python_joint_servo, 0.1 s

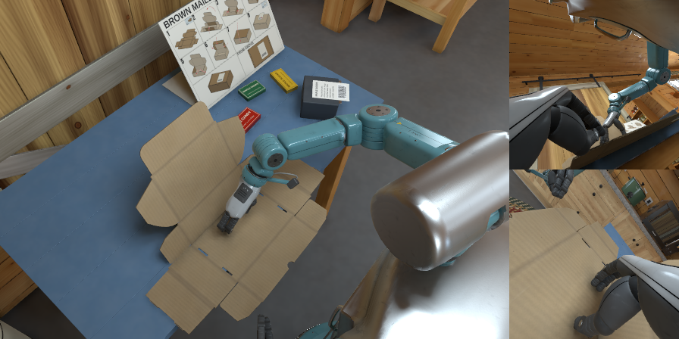R joints 73 26 -77 91 81 -56 -35, 498 -6 837, 12 1 -99, -1 100 1, 58, tips 14 12 124, 20 84 125, 4 84 125. L joints 33 59 -108 105 51 82 -24, 279 149 833, 64 -74 -21, -19 11 -98, 0, tips 10 -45 118, 19 -42 122, 6 -50 125. Torso joints 260. Base. Camera 151 387 1823, 35 -45 -82, -77 -64 3
right.servo_j([1.275, 0.446, -1.338, 1.583, 1.407, -0.977, -0.614])
right.gripper.move(0.058)
right.move_thumb(0.014, 0.012, 0.124)
right.move_index(0.020, 0.084, 0.125)
right.move_middle(0.004, 0.084, 0.125)
left.servo_j([0.582, 1.038, -1.885, 1.831, 0.895, 1.425, -0.424])
left.gripper.move(0.000)
left.move_thumb(0.010, -0.045, 0.118)
left.move_index(0.019, -0.042, 0.122)
left.move_middle(0.006, -0.050, 0.125)
torso.move(0.260)
base.move(0.000, 0.000, 0.000)

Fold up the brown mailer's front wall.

right.servo_j([1.259, 0.447, -1.348, 1.567, 1.415, -0.969, -0.640])
right.move_thumb(0.015, 0.011, 0.124)
right.move_index(0.021, 0.083, 0.125)
right.move_middle(0.004, 0.083, 0.125)
left.servo_j([0.535, 0.870, -1.842, 1.694, 0.925, 1.412, -0.515])
left.move_thumb(0.013, -0.044, 0.118)
left.move_index(0.023, -0.044, 0.123)
left.move_middle(0.004, -0.048, 0.124)
